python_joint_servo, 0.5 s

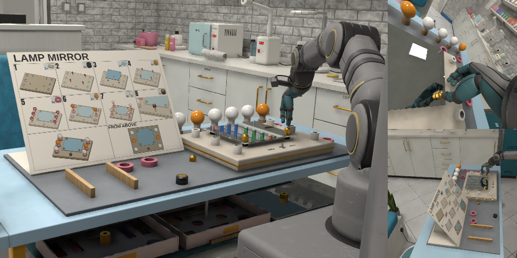R joints 37 57 9 49 -11 37 5, 610 -347 931, 0 0 -100, 83 -55 0, 24, tips 13 21 104, 20 58 106, 5 57 105. Torso joints 537. Base. Camera -365 647 1234, 80 -55 -24, -56 -83 4
arm.servo_j([0.650, 0.995, 0.151, 0.864, -0.187, 0.648, 0.085])
arm.gripper.move(0.024)
arm.move_thumb(0.013, 0.021, 0.104)
arm.move_index(0.020, 0.058, 0.106)
arm.move_middle(0.005, 0.057, 0.105)
torso.move(0.537)
base.move(0.000, 0.000, 0.000)

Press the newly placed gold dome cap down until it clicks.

arm.servo_j([0.646, 1.022, 0.150, 0.829, -0.187, 0.653, 0.084])
arm.move_middle(0.006, 0.057, 0.105)
